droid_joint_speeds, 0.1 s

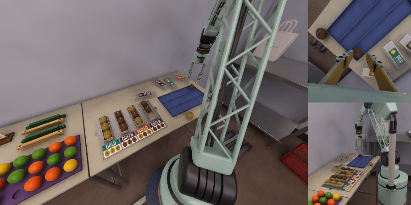R joints 45 33 102 1 46 6, 561 -531 970, 0 2 -100, 80 61 1, 57. Torso joints 63. Base. Head -30 46. Camera 50 170 1493, 60 -35 -72, -50 -87 0

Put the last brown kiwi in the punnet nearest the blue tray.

[0.04, 0.05, 0.02, 0.02, -0.12, 0.00, 0.68, 0.000, 0.000, 0.000, 0.00, 0.00, 0.00]
